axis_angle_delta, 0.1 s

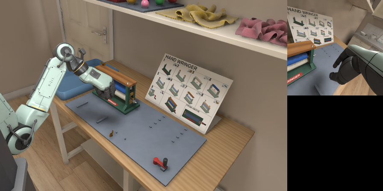R 309 -397 187, 18 -18 -97, -59 -80 4, 8, tips 20 36 148, 21 75 150, 8 52 89, -13 49 80. Base. Camera -455 -267 713, 77 -32 -56, -34 -94 6

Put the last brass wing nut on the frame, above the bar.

position: -3.5 0.6 -3.9; rotation: -0.06 -0.19 -0.98 3.6; gripper: 0.9; thumb: 0.0 0.0 0.0; index: 0.0 0.0 0.0; middle: 0.0 0.0 0.0; ring: 0.0 0.0 0.0
base: 0.0 0.0 0.0
